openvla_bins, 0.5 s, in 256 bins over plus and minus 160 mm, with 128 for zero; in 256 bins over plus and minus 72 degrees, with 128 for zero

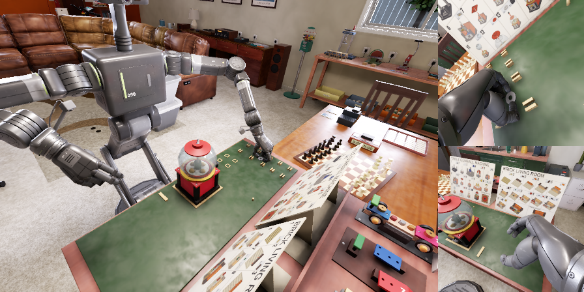R -313 77 597, 28 44 85, 78 41 -47, 49, tips 15 15 125, 24 79 126, 6 79 126, -10 40 66, -22 39 59. L 217 72 1063, -6 80 59, -70 -46 54, 13, tips 17 -26 106, 17 -65 108, 6 -44 75, -10 -40 66, -21 -39 60. Base. Camera 680, 7 -80 -59

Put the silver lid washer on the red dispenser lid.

128 128 128 128 128 128 131 128 128 128 128 128 128 128 128 128 128 128 128 128 128 128 128 128 128 128 128 128 0 129 126 127 129 129 127 128 128 126 128 128 126 128 128 126 128 128 128
